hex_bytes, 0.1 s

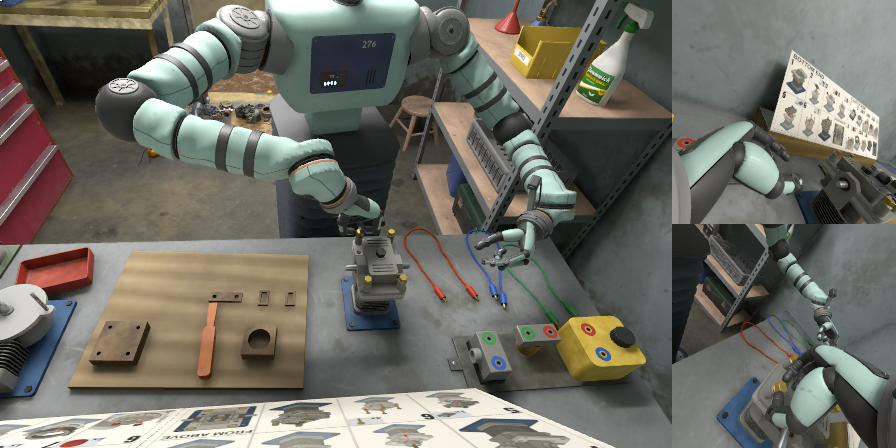R 76 518 472, -1 100 0, 99 1 16, 8, tips 15 25 90, 15 55 91, 5 36 62. L 313 521 440, -96 26 -8, -9 0 100, 12, tips 13 -22 104, 13 -56 105, 5 -37 62. Base. Camera 678, 4 72 69, 100 -6 0

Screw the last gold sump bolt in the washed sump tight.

7FF8057FF7FB8036E1FD5800800800800800800800800800800800800800800800DA3800800800800800800800800800800800800
